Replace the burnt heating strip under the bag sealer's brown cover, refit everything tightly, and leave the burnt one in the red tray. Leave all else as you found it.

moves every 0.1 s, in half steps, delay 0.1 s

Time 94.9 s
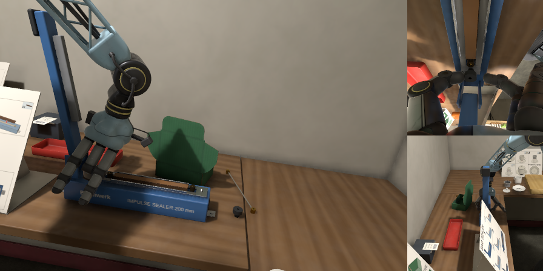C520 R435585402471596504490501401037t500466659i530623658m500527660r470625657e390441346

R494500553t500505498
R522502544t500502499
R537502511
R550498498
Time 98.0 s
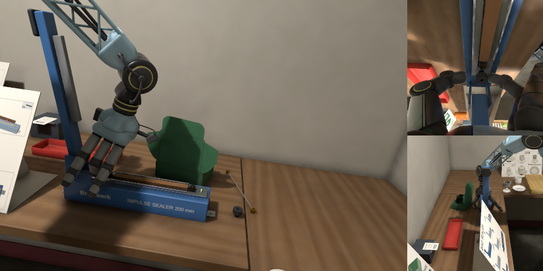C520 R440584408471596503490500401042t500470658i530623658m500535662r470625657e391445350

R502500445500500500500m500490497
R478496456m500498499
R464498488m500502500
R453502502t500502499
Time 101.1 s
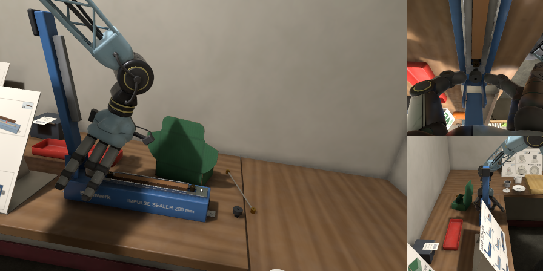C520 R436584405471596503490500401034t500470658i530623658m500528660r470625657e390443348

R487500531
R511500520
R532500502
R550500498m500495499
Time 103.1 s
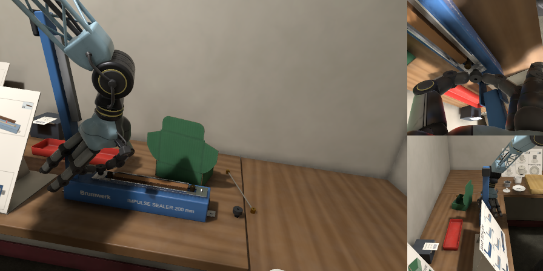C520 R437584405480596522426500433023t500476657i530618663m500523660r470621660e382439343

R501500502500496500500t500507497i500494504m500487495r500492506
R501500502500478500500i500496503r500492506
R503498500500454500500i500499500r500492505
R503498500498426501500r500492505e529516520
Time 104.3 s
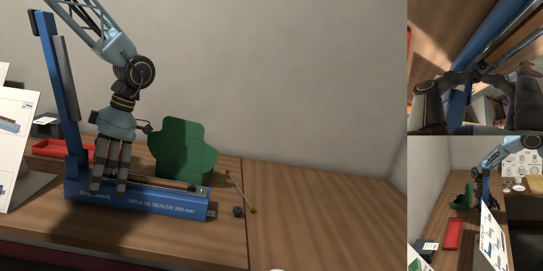C520 R437584405476596485553500415021t500477657i530604673m500521660r470596676e392446351

R504494499
hold
hold
R503494500
hold
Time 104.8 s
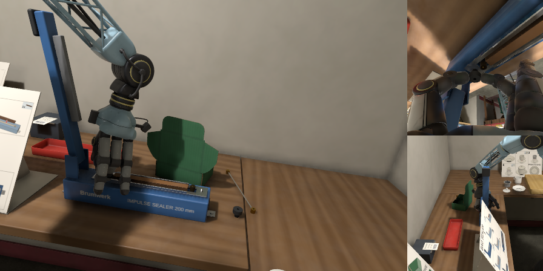C520 R438584405477596482559500419021t500476658i530604673m500521660r470594676e392446351

hold
R503498500
R503502500t500506497i500504498m500491496
Rt500502499i500501499m500497499
Rt500499500i500501500m500501500
Ri500499501
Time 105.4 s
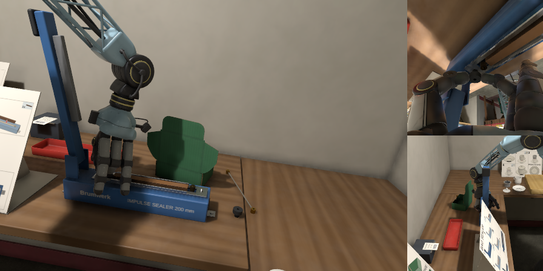C520 R438584405477596483559500419022t500476658i530605672m500521660r470594676e392446351

Rt500499500i500496503m500501500
Rt500499500
R502500499t500497500i500502499m500503500r500504498
Rt500496500m500504500
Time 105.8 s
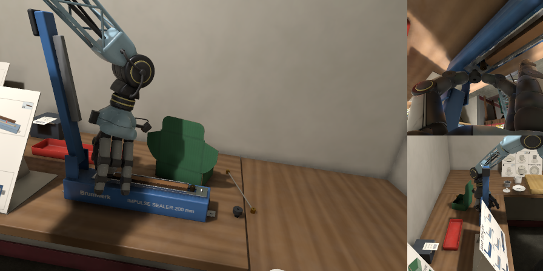C520 R438584405477596483559500419025t500474658i530602674m500523661r470594676e393446351

Rt500496500
Rt500498500i500506496r500505498
R500500500500506500500t500500501i500508494r500514492
R500500500500536500500t500501500i500515489r500516490
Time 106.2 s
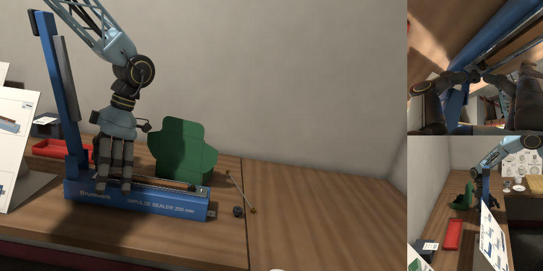C520 R438584405477596483559500419032t500471658i530605672m500526661r470599674e393446351

R499500498500570500500i500512491r500516489e494494492
R499500498500598500500i500510492r500513490
R499500498500614500500r500510493
R500498500502620499500i500506496r500507495e471476474
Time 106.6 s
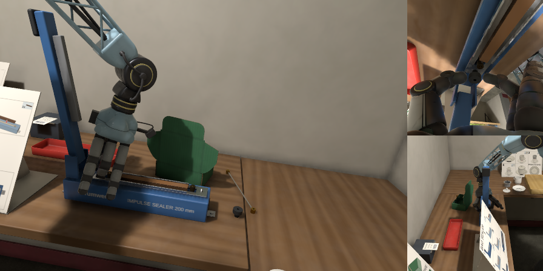C520 R438584405472596494518499402032t500472658i530614666m500526661r470617663e391445350

R500498500502616499500r500504497
R499500498500600500500i500505496
R502500499500578500500t500501500i500508493m500497499e461488480
R502498499499544498500t500505500m500494499r500502498
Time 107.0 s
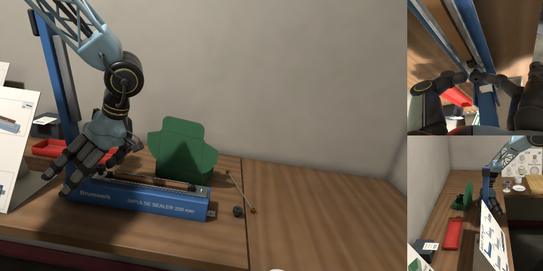C520 R437584405476596517440500420032t500472658i530618663m500526661r470623659e385440344

Rt500508500m500491499
Rt500503500m500499499
Rt500499499i500499501m500497498r500502498
Rt500501498i500494505m500492496r500499501
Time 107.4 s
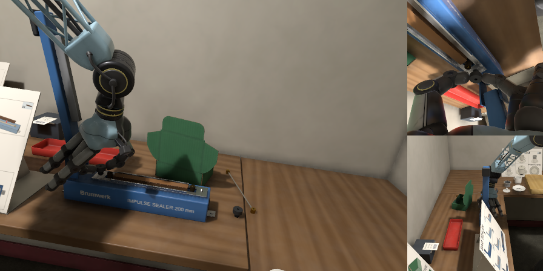C520 R438584405480596521426500433023t500477658i530624657m500523661r470622660e381440343

Rt500504497i500493506m500487494r500495504
Rt500505497i500492506m500487494r500492506
R501500502500496500500t500506498i500492506m500486494r500491507
R501498502501478502500t500506498i500492506r500492506
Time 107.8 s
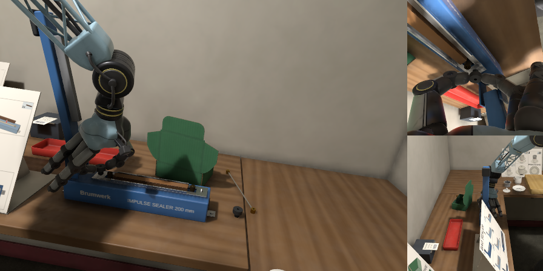C520 R437584405480596521426500433022t500477656i530618663m500522659r470617664e381440343

R501498502501452502500i500492505r500492505
R504500502500424500500t500506498i500492505r500496503
R504498502500404500500i500492505r500497502e536518525
R504498502501392502500i500492505r500496502
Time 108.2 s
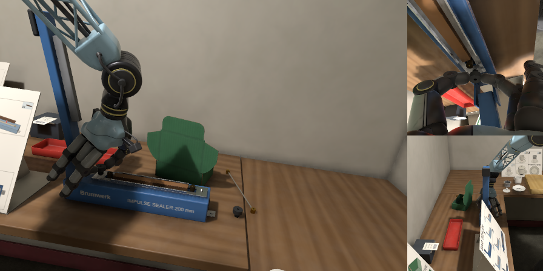C520 R437584405475596515450500413021t500477657i530608669m500521660r470607670e386441345

R504500502501390502500i500492505r500499501
R503500500498394501500i500494503r500499500
R501500502498404501500r500498501e507520518
R501498502498428501500r500498501
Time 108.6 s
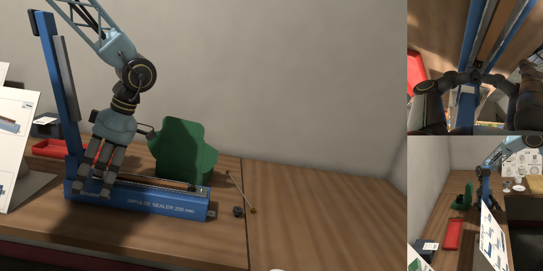C520 R438584405472596493524500403021t500477657i530599675m500521660r470606671e392444349

R502498499500454500500i500497501r500496502
R502496499500476500500
R502494499
Rr500497501
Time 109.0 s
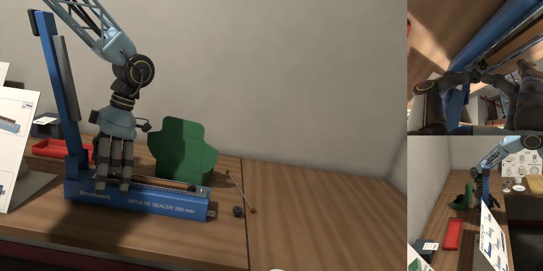C520 R438584405477596483559500419021t500477657i530596676m500521660r470602673e392446351

Rt500504498i500499501m500491496r500496502
Rt500502499i500498501m500495498r500496502
Ri500499500r500496502
hold
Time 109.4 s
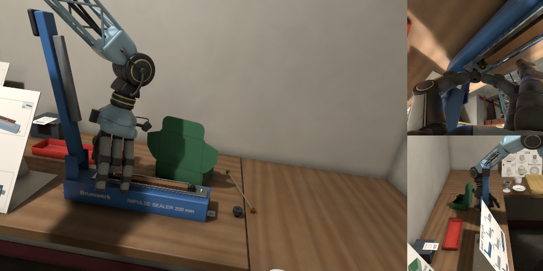C520 R438583404477596483559500419022t500476657i530594677m500521660r470597675e392446351

hold
R500488497
R501478492
R503478469500502500500
R504488445500504500500
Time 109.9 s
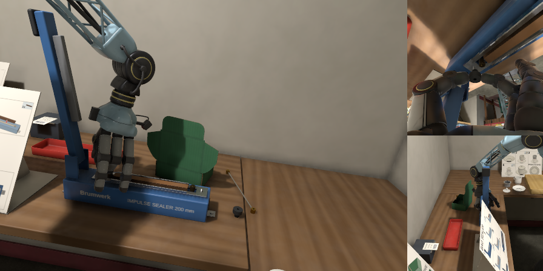C520 R438581404477596483559500419022t500476657i530594676m500521660r470596676e392445349

R509496418500506500500
R509498403500506500500m500494497r500499500
R505504398500506500500m500495498e503462462
R499510406500506500500t500504499m500493497e498470468
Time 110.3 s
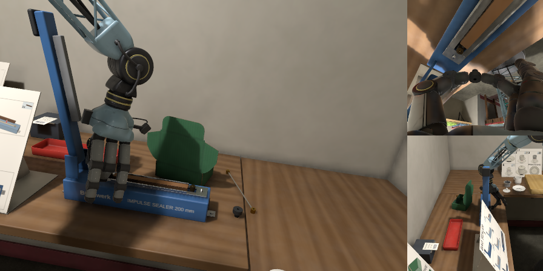C520 R440580388476596484556500417022t500476657i530594676m500521660r470595676e393437342

R483526431m500492496e495486484
R470538460497502500500t500505498m500490496
R459548484t500506497m500489495
R455550498t500504498m500494497
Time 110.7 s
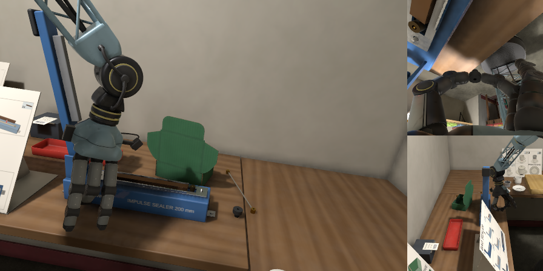C520 R437585374475596485553501415022t500476657i530594676m500521660r470594676e392433338

R456550502t500503499m500495498
R460546504m500494497
R470536504t500504498m500492496
R482524499t500505498m500490496
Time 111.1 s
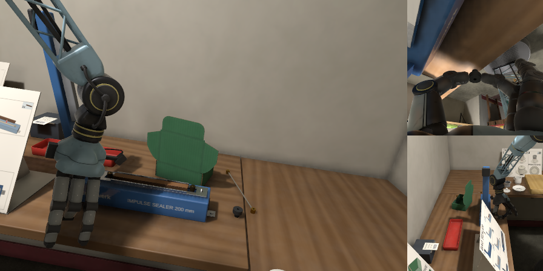C520 R427595374475596484553500415022t500476657i530594676m500521660r470594676e389438342

R492518499t500506498m500489495
R496516501t500503499m500493497r500499500
R498516501m500495498
R500514500
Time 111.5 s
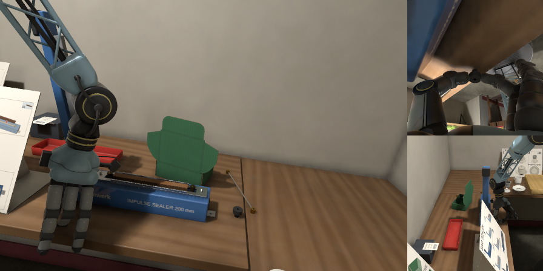C520 R425600374475596484553500415021t500476657i530594676m500521660r470594676e389440345

Rr500501500
hold
hold
Rt500502499m500496498
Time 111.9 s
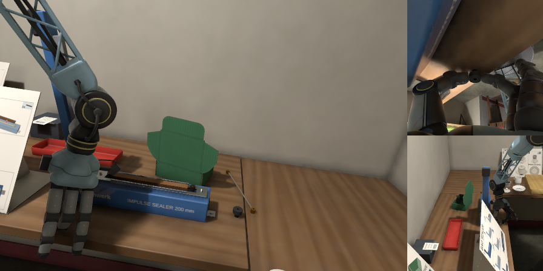C520 R425602374475596484553500415022t500476657i530594676m500521660r470595676e389441346

Rt500501500m500499500
Rt500499500m500501500
hold
Rt500499500
Rt500498500m500501500
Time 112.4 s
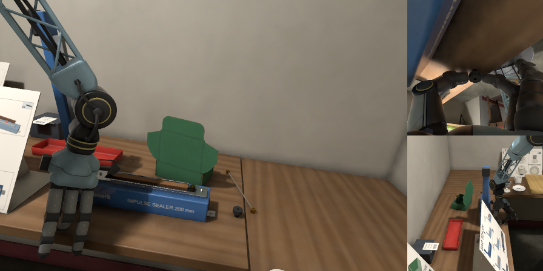C520 R425602374475596484553500415024t500475657i530594676m500523661r470595676e389441346

Rt500496500m500503500
Rt500493501i500510495m500507500r500510495
Rt500495500i500517491m500505499r500517491
Ri500517491r500519489
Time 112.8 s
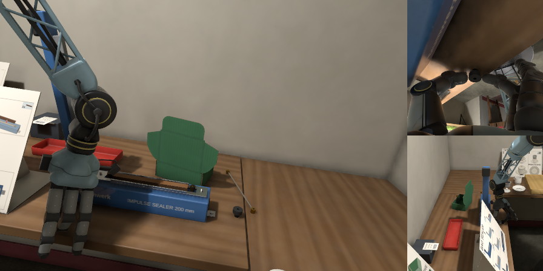C520 R425602374475596484553500415030t500472657i530596675m500526661r470596676e389441346

Rt500499500i500519487r500516489
Ri500514490r500513490
R500498500t500500501i500511491r500510492
R502486499i500506495r500507494
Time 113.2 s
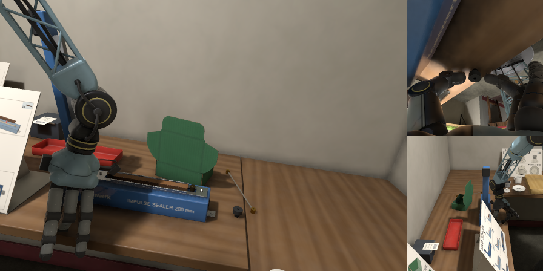C520 R425602374475596484553500415036t500469657i530618662m500529660r470617663e389441346

R504468499t500498500m500502500
R522446498t500495500m500505500r500502498
R539432497t500493503i500501499m500507503e505466465
R557422497500502500500e512466464
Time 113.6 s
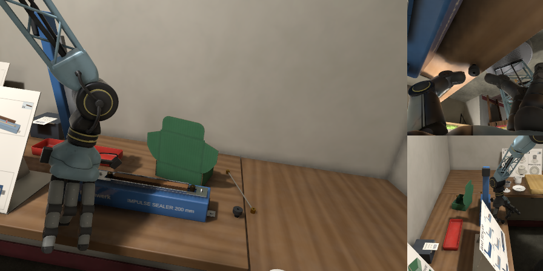C520 R426595374476596484553500415040t500468658i530624658m500530660r470624657e389437342

R568420502502504499500t500496502
R579432515501512494500
R582450531501522489500
R573474546501530486500
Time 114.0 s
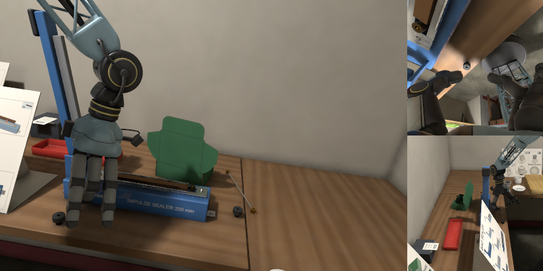C520 R440580374477596487549500413050t500462660i530624657m500536663r470624657e393431335

R566490552503534485500
R561500553503536485500
R560502555505536483500
R557502554503536482500e484534534
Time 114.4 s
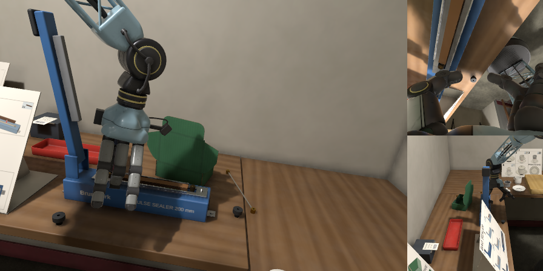C520 R455576385484598493527497404051t500462660i530624657m500536663r470624657e393434339

R557500554503534482500e482536535
R552504551505532483500e486536534
R548508543506530485500
R536522532504522489500
